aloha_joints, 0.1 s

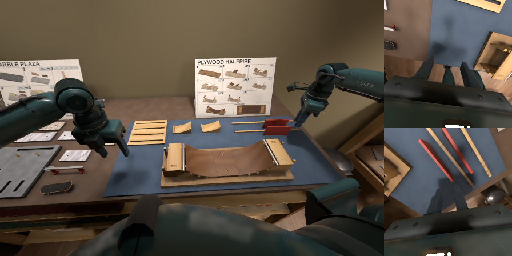R joints 108 78 -120 74 -83 80 -55, 417 -577 973, -2 0 -100, 76 -65 -1, 26. L joints 77 41 -75 109 84 -97 -126, 425 146 1006, -1 -3 -100, -22 -98 3, 60. Torso joints 448. Base. Head -15 45. Camera 108 -21 1378, 68 -19 -71, -26 -96 0
[1.338, 0.712, -1.316, 1.909, 1.459, -1.701, -2.195, 0.54, 1.877, 1.364, -2.095, 1.299, -1.455, 1.390, -0.954, 0.24, 0.448, 0.000, 0.000, 0.000, -0.267, 0.784]

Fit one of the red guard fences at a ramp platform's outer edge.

[1.339, 0.843, -1.300, 1.900, 1.468, -1.700, -2.333, 0.54, 1.821, 1.212, -2.121, 1.161, -1.371, 1.335, -1.232, 0.24, 0.447, 0.000, 0.000, 0.000, -0.267, 0.784]
